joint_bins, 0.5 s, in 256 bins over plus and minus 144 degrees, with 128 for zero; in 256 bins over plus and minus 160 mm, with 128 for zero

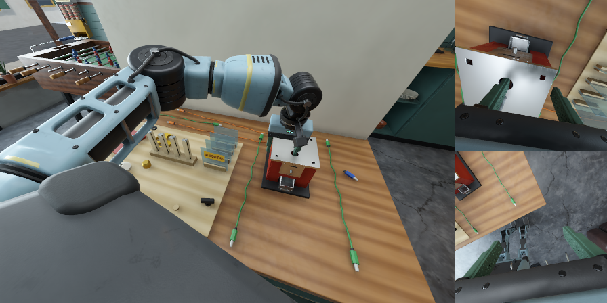R joints 148 54 -86 106 -57 115 -120, 379 -281 405, -1 1 -100, 0 -100 -1, 110. L joints 121 19 -104 79 -85 79 75, 577 98 136, 10 3 -99, -28 96 0, 74. Torso joints 452. Base. Head 32 45. Camera 156 43 519, 60 37 -71, 53 -85 0

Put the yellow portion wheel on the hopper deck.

128 128 128 128 128 128 128 255 132 132 129 134 129 131 133 134 128 128 128 128 128 128
